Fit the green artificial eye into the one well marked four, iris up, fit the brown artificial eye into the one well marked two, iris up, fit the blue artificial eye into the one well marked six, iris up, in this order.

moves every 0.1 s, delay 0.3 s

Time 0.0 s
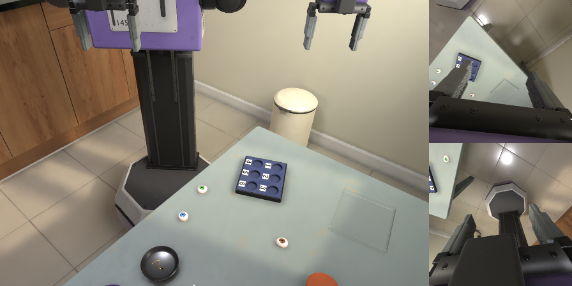C539 R447568410500600500400500504094e378502457 L566573427500600500600500495094e497494468

hold
L493506495500501500500
L482514488500503500489
L470524480500506500500
L461531474500511500491
L456535471500514500500e488505495
L454536470500516500491e496502498
L454537470500517500500e504499499
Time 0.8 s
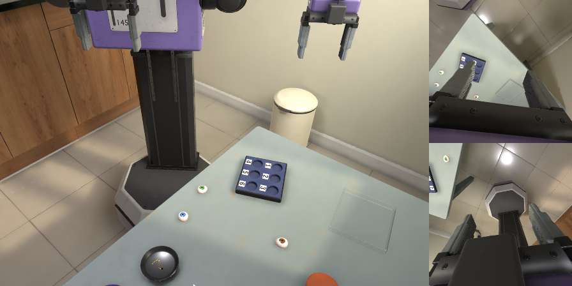C539 R447568410500600500400500504094e378502457 L556582420500600500599500487074e493496466

L454537470499517501492e509500496
L453536469499517501500e510502492
L453536468499517501491e512504487
L453536468499517500500e507508482
L453537469500517500494e507511478
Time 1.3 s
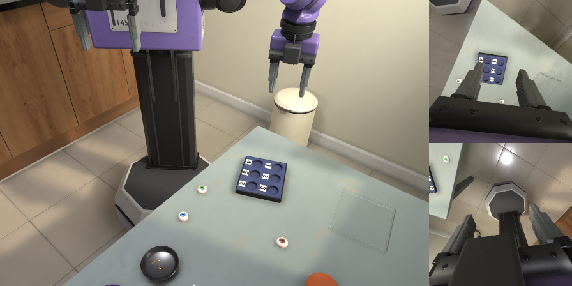C539 R447568410500600500400500504094e378502457 L536598407500600500593500463048e493497464

L453537469500517500500e505515475
L453537468499517501500e503519473
L454536468499517501500e503521472
L454536468499517501500e499525472
L455537469499517500500e496528471
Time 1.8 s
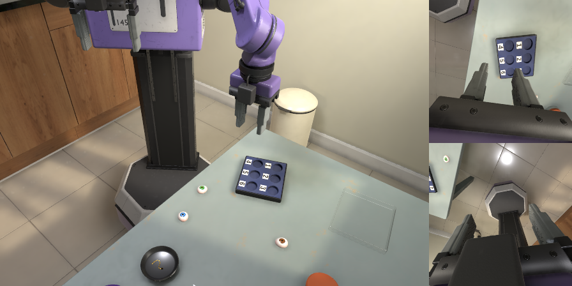C539 R447568410500600500400500504094e378502457 L515614394501600501580500440042e495502454

L456540470499518500500e498532470
L462538475499516500500
L471534481499514501500
L482524488499509501500
L492513493
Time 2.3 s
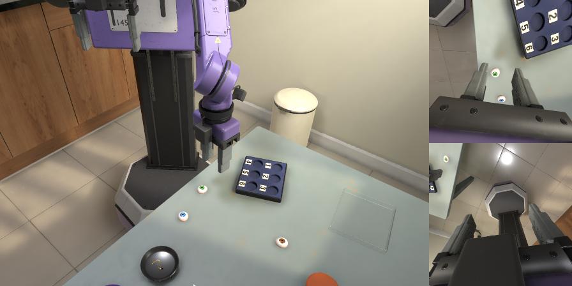C539 R447568410500600500400500504094e378502457 L496631382501600501563500422042e494515441

L497505497499502500500
L500501499
hold
hold
hold
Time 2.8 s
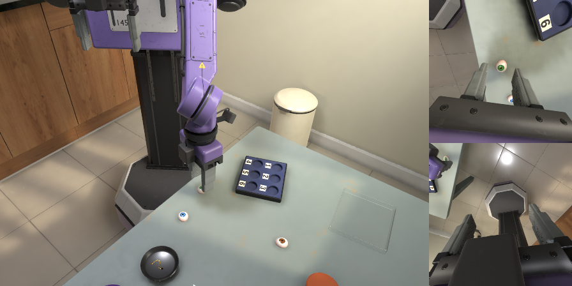C539 R447568410500600500400500504094e378502457 L493636380500600500558500418042e493520438

hold
L501499500
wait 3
L499505500
L499510499
L499514500
L500514500
L500512501
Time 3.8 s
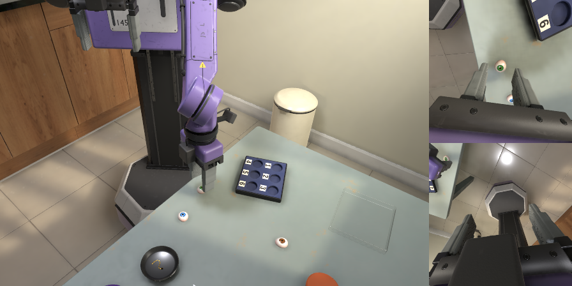C539 R447568410500600500400500504094e378502457 L493636379500600500558500418042e493521437

L500508500500500500492
L500505500
hold
hold
hold
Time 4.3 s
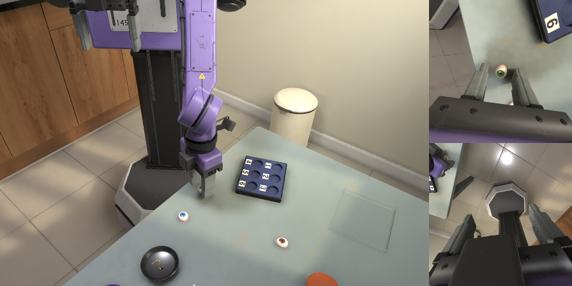C539 R447568410500600500400500504094e378502457 L493641379500600500558500418034e494524435

L500500500500500500485
hold
hold
hold
hold
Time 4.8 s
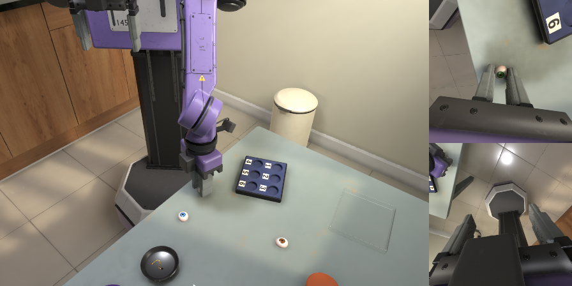C539 R447568410500600500400500504094e378502457 L493642379500600500558500418022e494524435

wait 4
L499500500
hold
hold
L502491501500499500500
L505483503500496500500
L513476508500491500500
L522477514500485500500
L531484518500480500500
L536493521500477500500
L538499522500476500500
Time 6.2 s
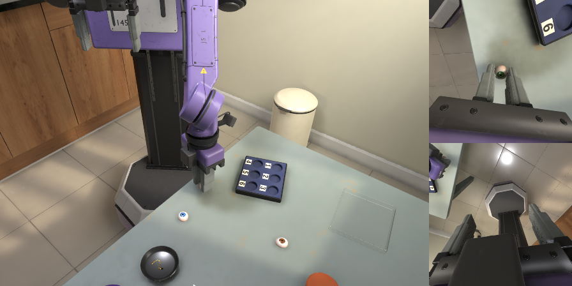C539 R447568410500600500400500504094e378502457 L497635382500600500565500424022e495518438

L539501523501476500500
L539501523501476500500
L539501523500476500500e512493504
L537502522500476500500
L534503520500477500500
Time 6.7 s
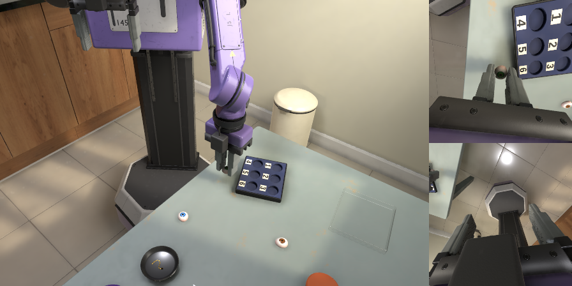C539 R447568410500600500400500504094e378502457 L512633390500600500585500448022e501513441

L527504517500479500500
L520505512500483499500
L512504507500489499500
hold
hold
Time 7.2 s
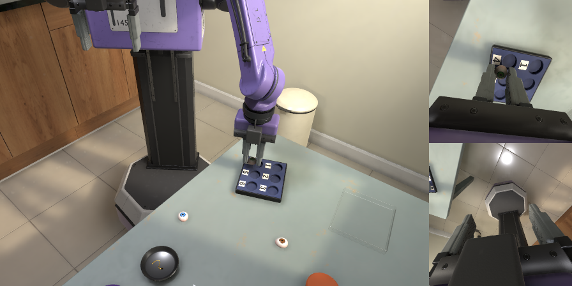C539 R447568410500600500400500504094e378502457 L526635398499600500598500480022e506511442

hold
L501503500
L501505500
L501507500
L500506500
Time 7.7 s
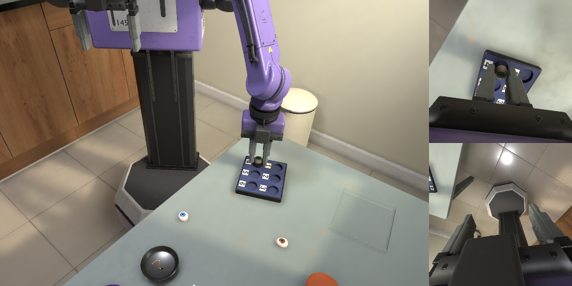C539 R447568410500600500400500504094e378502457 L528636399500600500599500487022e506512442

L500504500
L500503500
hold
L500501500500500500508
hold
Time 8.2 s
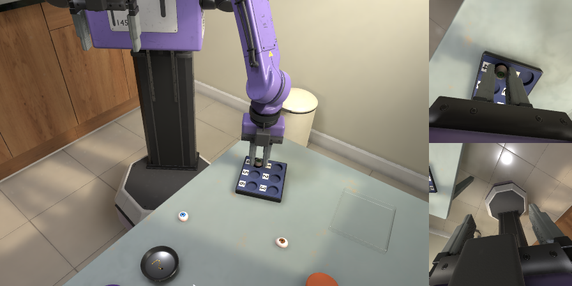C539 R447568410500600500400500504094e378502457 L529638399500600500599500487022e507513440

hold
hold
hold
hold
L501489491
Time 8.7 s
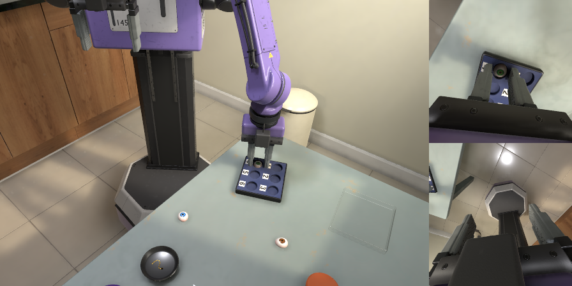C539 R447568410500600500400500504094e378502457 L529638399500600500599500487030e507513440

L502479480500500500505
L505479462499500500500
L507487449499499500507
L508497440498499501500
L509501436498499501504e507535476
L509502435497500500500
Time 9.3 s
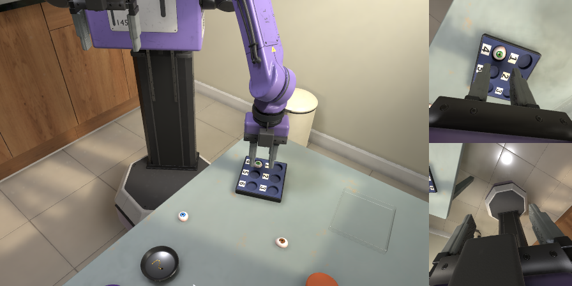C539 R447568411500600500400500504094e378502457 L530632388500600499599500487038e506515439

L509502435497500500500
L508503435496500500500
L509504437
L507506447497499500500
L506507459497499500500
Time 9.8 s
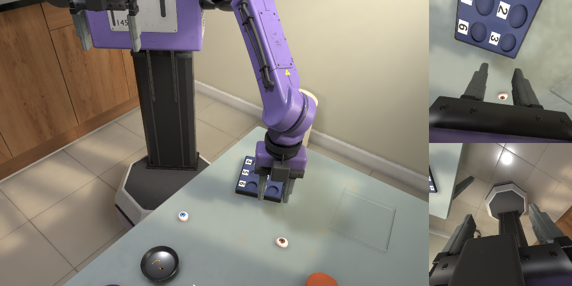C539 R447568410500600500400500504094e378502457 L533633358499600496599500488042e511532429

L503505476
hold
hold
L500501499
hold
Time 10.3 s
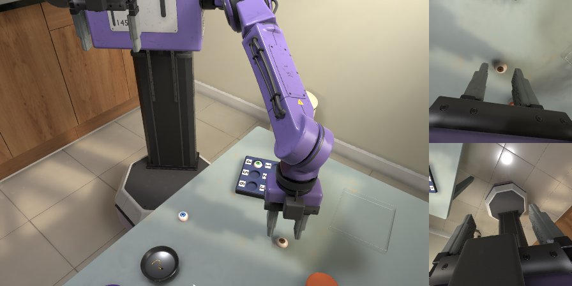C539 R447568410500600500400500504094e378502457 L535635344499600494599500489042e517550424

hold
L500505500
L500509500
L500513500
L500514499
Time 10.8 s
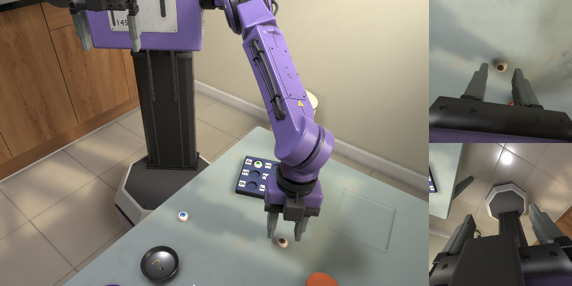C539 R447568410500600500400500504094e378502457 L535636344499600493599500489042e517551424

L500512500
L500508500500500500495
L500505500
L500503500
hold
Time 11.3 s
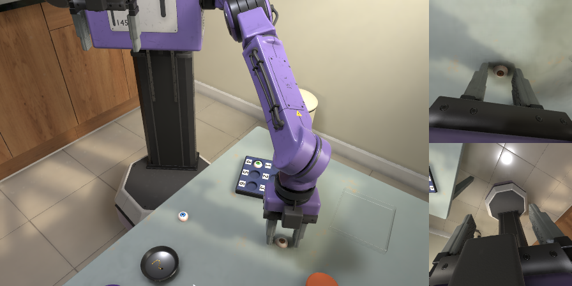C539 R447568410500600500400500504094e378502457 L535641344499600493599500489037e518555424

hold
L500500500500500500485
hold
hold
hold
